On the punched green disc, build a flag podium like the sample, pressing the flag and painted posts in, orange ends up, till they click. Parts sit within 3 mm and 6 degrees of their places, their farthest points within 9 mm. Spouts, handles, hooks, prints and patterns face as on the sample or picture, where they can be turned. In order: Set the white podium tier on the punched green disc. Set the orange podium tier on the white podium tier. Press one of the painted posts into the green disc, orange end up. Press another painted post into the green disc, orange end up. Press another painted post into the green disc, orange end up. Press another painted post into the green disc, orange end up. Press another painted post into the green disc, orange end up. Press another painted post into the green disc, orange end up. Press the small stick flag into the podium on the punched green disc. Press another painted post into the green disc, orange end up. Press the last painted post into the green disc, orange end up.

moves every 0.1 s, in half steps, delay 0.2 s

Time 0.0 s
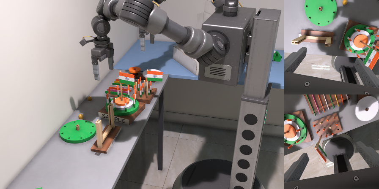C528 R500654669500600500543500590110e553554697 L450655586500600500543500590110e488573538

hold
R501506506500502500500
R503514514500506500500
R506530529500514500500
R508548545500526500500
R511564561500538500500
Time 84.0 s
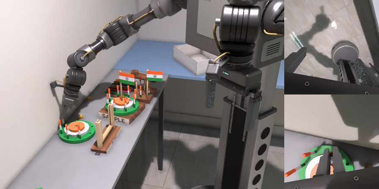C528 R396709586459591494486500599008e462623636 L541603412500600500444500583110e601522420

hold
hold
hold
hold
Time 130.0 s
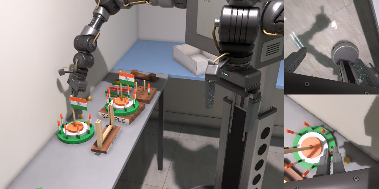C528 R406699595466592478447500585007e454590650 L540604412500600500444500583110e601522420

hold
R500500502
hold
hold
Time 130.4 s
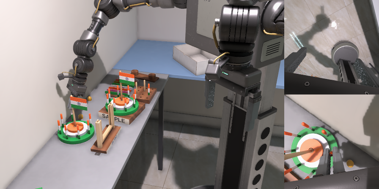C528 R406702594466591479447500585007e453593646 L540604412500600500444500583110e601522420

R500504502
R500508502
R500512500
R500510500
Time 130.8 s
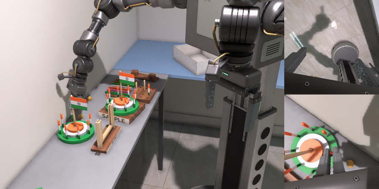C528 R405702594466592479447500585007e453593646 L540604412500600500444500583110e601522420

R500510500
R500510500
R502512500
R502512500
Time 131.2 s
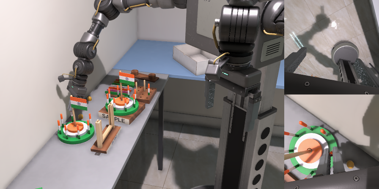C528 R405705595466592479447500585007e453595645 L540604412500600500444500583110e601522420

R500510500
R500510500
R500510500
R500512500
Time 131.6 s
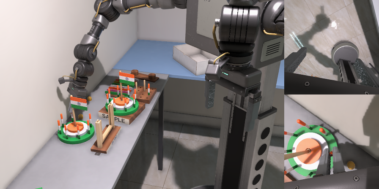C528 R405707594466592479447500585007e453596644 L540604412500600500444500583110e601522420

R500510500e496502491
R500512500
R500516500
R500520500
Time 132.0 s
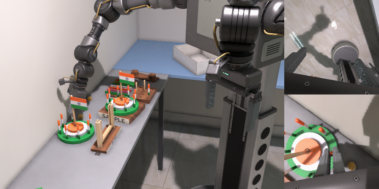C528 R405708594465591479448500585007e453597643 L541604412500600500444500583110e601522420

R500526500
R500530500
R498532500
R498536500
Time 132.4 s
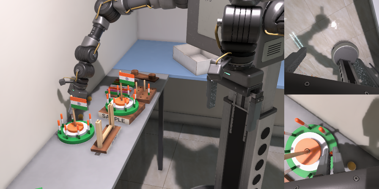C528 R406709594465591479448499585007e453597642 L541604412500600500444500583110e601522420

R496506501
hold
hold
R500506500
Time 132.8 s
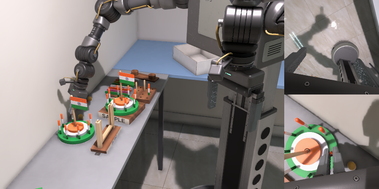C528 R406709594465591479448500585007e453598642 L541604412500600500444500583110e601522420

hold
hold
R498502500
hold
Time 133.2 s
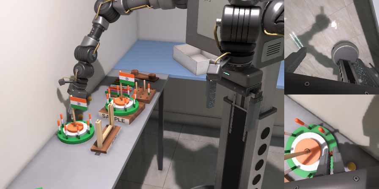C528 R405709594465591479447500585007e453597642 L541604412500600500444500583110e601522420

hold
hold
R500502500500500500513
hold
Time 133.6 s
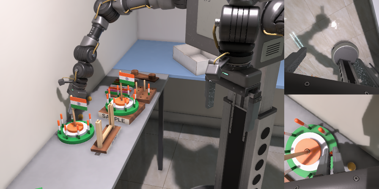C528 R405709594466592479447500585007e453597642 L540604412500600500444500583110e601522420

hold
hold
R500496500
R502486500
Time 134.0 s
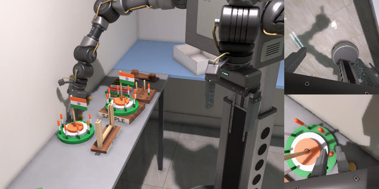C528 R405709594466592479447500585020e453597642 L540604412500600500444500583110e601522420

R504474501
R507450507
R511428516502498500500
R528428542
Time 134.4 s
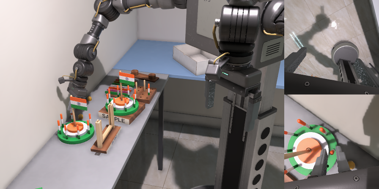C528 R406705595466592479447500585020e453596644 L540604412500600500444500583110e601522420

R547442568502496498500
R560464591501496496500
R565480596503494493500
R567494599503494493500
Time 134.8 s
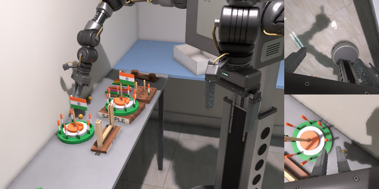C528 R412692605467592479446499584020e458587657 L540604412500600500444500583110e601522420

R569498595503494495500
R572502592503494495500
R577500587503494495500
R587500581505494495500
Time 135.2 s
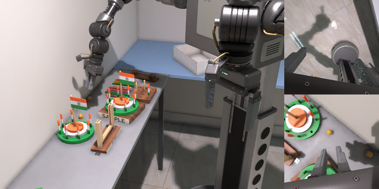C528 R427690625471594480442500582020e471582674 L540604412500600500444500583110e601522420

R591500574503494495500
R596502565503492493500e572482548 Le498500500
R602502558505492493500
R607502547503494495500
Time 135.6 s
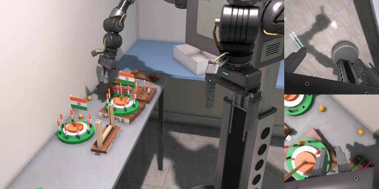C528 R445690642475595481439500579020e485577686 L540604412500600500444500583110e601522420

R612502544503494495500
R612502534503494495500e544470518
R615502529505494495500e522462508
R613506528505494495500e500466498
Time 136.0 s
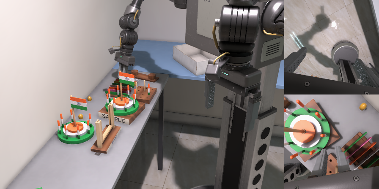C528 R467691651480596483435500576020e499573694 L540604412500600500444500583110e601522420

R609514526503496495500e475480488
R600528522501496496500e456510480
R583538519502496498500e440536473
R551540511e448550473
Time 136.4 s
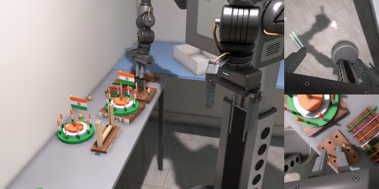C528 R491693657484598485432500573020e500567694 L540604412500600500444500583110e601522420

R523534506e462546481
R504520501500500500500e480526490
hold
hold
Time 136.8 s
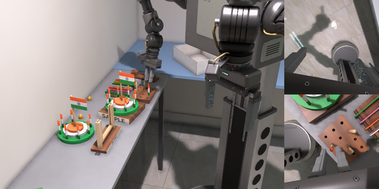C528 R500700659485598485431500572020e490575689 L540604412500600500444500583110e601522420

R500500498
hold
R500508498
R499516496
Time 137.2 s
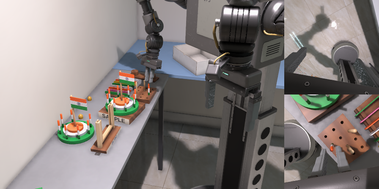C528 R500700659485598486431500572020e489576689 L540604412500600500444500583110e601522420

R499528496
R500536500
R500532500
R502522500
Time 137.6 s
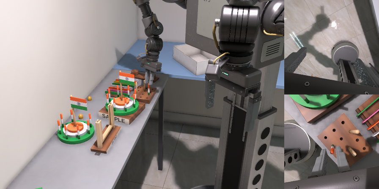C528 R500705659485598485431500572020e487580687 L540604412500600500444500583110e601522420

R500510500
R500504500
hold
hold
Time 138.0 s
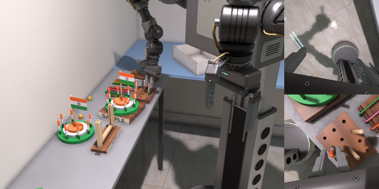C528 R500709659485598485431500572020e485585685 L540604412500600500444500583110e601522420

R500500500500500500480
hold
hold
hold
R500498500
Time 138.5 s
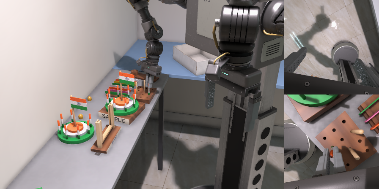C528 R500709659485598485431500572008e485585685 L540604412500600500444500583110e601522420

R500490500
R500480500
R500466500
R496454499
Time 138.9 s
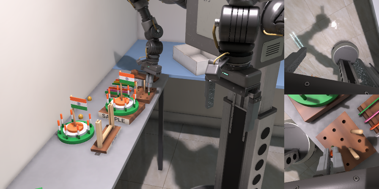C528 R500708659485598486431500572008e485585686 L540604412500600500444500583110e601522420

R475444499e524430518 Le500500500
R450440495
R423448492
R402460488
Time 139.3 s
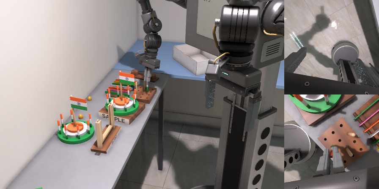C528 R497698659485598486431500572008e489574689 L540604412500600500444500583110e601522420

R392474488
R392482486
R392490480500498500500
R395496473
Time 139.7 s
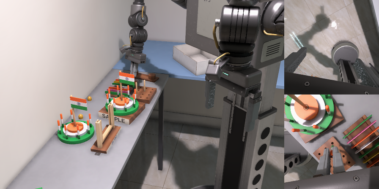C528 R476690656485598485431500572008e493564690 L540604412500600500444500583110e601522420

R396502465502496500500
R399508460502494500500
R400512456500494500500
R403516451500496502500
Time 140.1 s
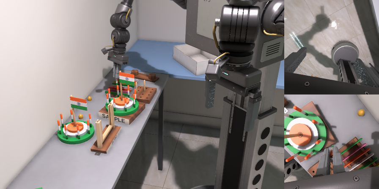C528 R455689650485598485429500570008e488568688 L540604412500600500444500583110e601522420

R412516441
R418514430
R430512418500500500500
R442510407
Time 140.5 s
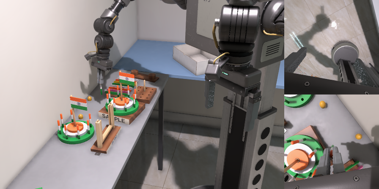C528 R435693639485598485427500569008e479580682 L540604412500600500444500583110e601522420

R456506398e450544438
R468504396e451536436
R478504392
R484510393
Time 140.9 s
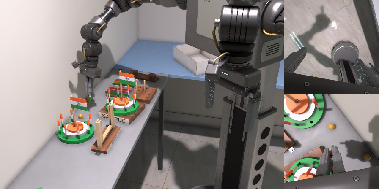C528 R424694619486598485427500569008e469592670 L540604412500600500444500583110e601522420

R487520407
R489530421
R495532452
R498526478
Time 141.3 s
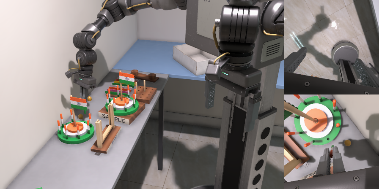C528 R420698598486598485427500569008e460600656 L540604412500600500444500583110e601522420

R500516498
hold
hold
hold
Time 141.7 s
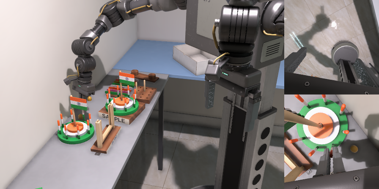C528 R420702594486598485427500569008e458604650 L540604412500600500444500583110e601522420

R500500498
R500504498
R498508500
R498512500
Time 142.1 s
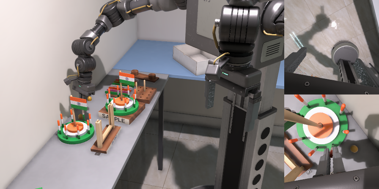C528 R420702594485598485427500569008e458604650 L540604412500600500444500583110e601522420

R500512500
R502512500
R500510500
R500510500
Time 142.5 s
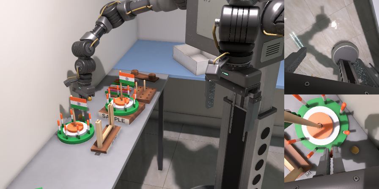C528 R420705594486598485427500569008e458606649 L540604412500600500444500583110e601522420

R500510500
R500512500
R500510500
R500510500
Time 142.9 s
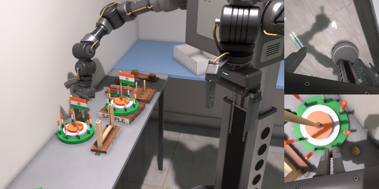C528 R420707594485598485427500569008e459607648 L540604412500600500444500583110e601522420

R500512500
R500512500
R500512500
R500516500
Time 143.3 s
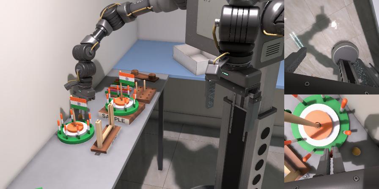C528 R419709594486598485427500569008e459608648 L540604412500600500444500583110e601522420

R500522500
R500526500
R500530500
R500532500
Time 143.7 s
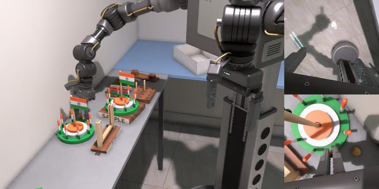C528 R420709594485598485427499569008e459608647 L541604412500600500444500583110e601522420

R494504501
R496504501
hold
hold
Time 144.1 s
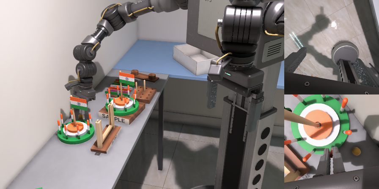C528 R419709594485598485427500569008e459608647 L541604412500600500444500583110e601522420

hold
hold
R500506498500500500523
R502506498
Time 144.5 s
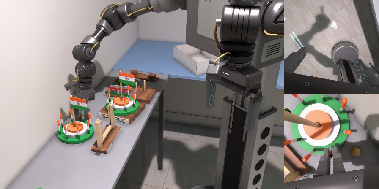C528 R419709594485598485427500569008e459608647 L541604412500600500444500583110e601522420

hold
hold
hold
hold
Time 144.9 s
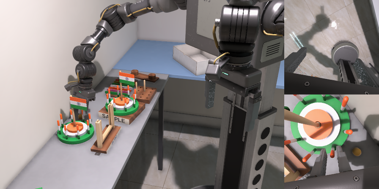C528 R419710594485598485427500569030e459609647 L540604412500600500444500583110e601522420

hold
R500490502
R500478502
R500454500
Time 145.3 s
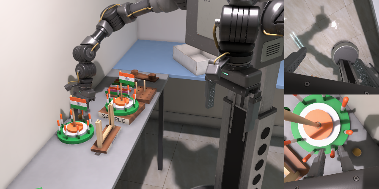C528 R420710594485598485427500569031e459609647 L540604412500600500444500583110e601522420

R504430501
R507408505
R512394508
R514392510
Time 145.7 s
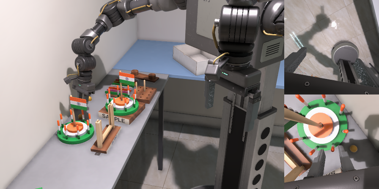C528 R420699594485598485427500569031e459604651 L540604412500600500444500583110e601522420

R514392512
R514396510
R514406510e501452516
R510428508
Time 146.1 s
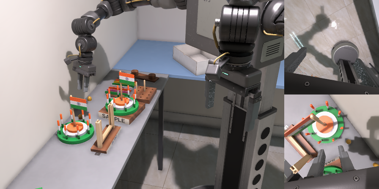C528 R423676596485598485427499569031e460594658 L540604412500600500444500583110e601522420

R507452505
R505476503
hold
hold
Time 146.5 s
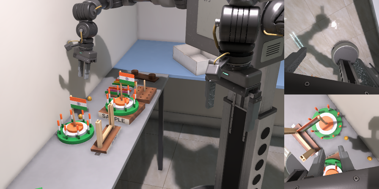C528 R425663597485598485427500569031e460586661 L540604412500600500444500583110e601522420

hold
hold
hold
hold
